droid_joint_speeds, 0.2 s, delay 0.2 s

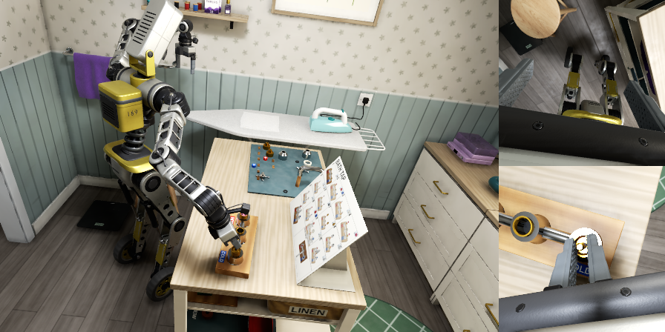R joints 114 140 -76 47 -96 88 -71, -119 -753 108, 43 -22 -88, -44 -90 0, 14. L joints 133 37 -102 101 126 -98 63, 378 143 358, 0 0 -100, 0 -100 0, 110. Torso joints 444. Base. Camera -678 -1207 852, 66 52 -53, 67 -73 11

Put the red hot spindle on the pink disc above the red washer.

[-0.20, -0.01, 0.15, 0.16, 0.09, 0.13, 0.19, 0.88, 0.00, 0.00, 0.00, 0.00, 0.00, 0.00, 0.00, 0.00, 0.000, 0.000, 0.000, 0.00]
